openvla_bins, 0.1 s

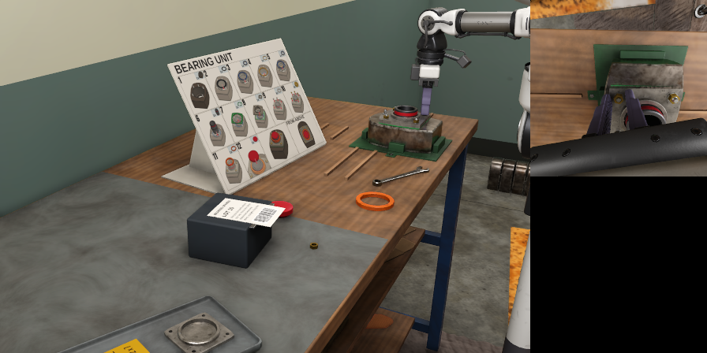R 421 -178 1544, 0 93 38, -25 37 -90, 21. Base. Camera 1360, 0 -93 -38

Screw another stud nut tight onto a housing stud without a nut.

128 128 128 128 128 128 63 128 128 128
